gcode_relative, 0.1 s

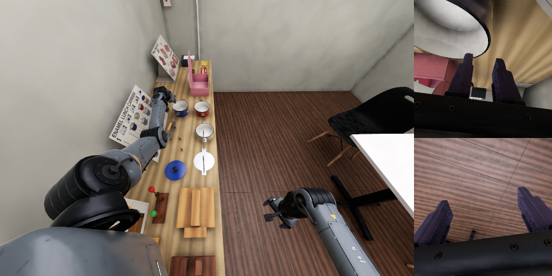R 515 -15 44, 0 0 -100, 0 100 0, 94. L 389 916 101, 38 48 -79, -79 62 0, 30. Base. Head 60 54. Camera 197 63 778, 29 51 -81, 87 -50 0

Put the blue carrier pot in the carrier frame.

T2 G91 G1 X-0.3 Y-0.7 Z-7.1
